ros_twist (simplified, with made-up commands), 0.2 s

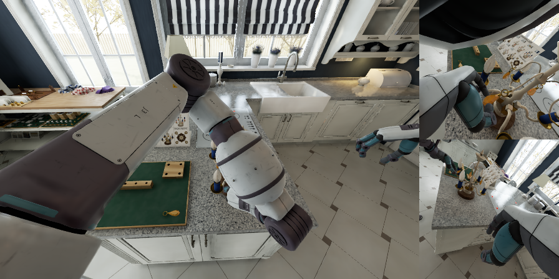R 665 -556 278, 0 0 -100, 38 93 -1, 46, tips 21 25 153, 30 91 154, 6 92 154. L 475 -37 168, 77 -6 -63, 9 -97 21, 11, tips 24 -35 133, 26 -79 135, 9 -56 78. Base. Head 13 40. Camera 128 18 697, 75 17 -64, 22 -98 0

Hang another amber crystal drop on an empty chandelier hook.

right_twist: {linear: {x: 0.000, y: 0.000, z: 0.000}, angular: {x: 0.00, y: 0.00, z: 0.00}}
right_gripper: {position: 0.046}
right_thumb: {thumb_x: 0.000, thumb_y: 0.000, thumb_z: 0.000}
right_index: {index_x: 0.000, index_y: 0.000, index_z: 0.000}
right_middle: {middle_x: 0.000, middle_y: 0.000, middle_z: 0.000}
left_twist: {linear: {x: 0.000, y: 0.000, z: 0.000}, angular: {x: 0.00, y: 0.00, z: 0.00}}
left_gripper: {position: 0.012}
left_thumb: {thumb_x: 0.000, thumb_y: 0.015, thumb_z: 0.001}
left_index: {index_x: -0.003, index_y: -0.021, index_z: 0.005}
left_middle: {middle_x: 0.000, middle_y: 0.000, middle_z: 0.000}
cmd_vel: {linear: {x: 0.000, y: 0.000}, angular: {z: 0.00}}
head: {pan: 0.00, tilt: 0.00}
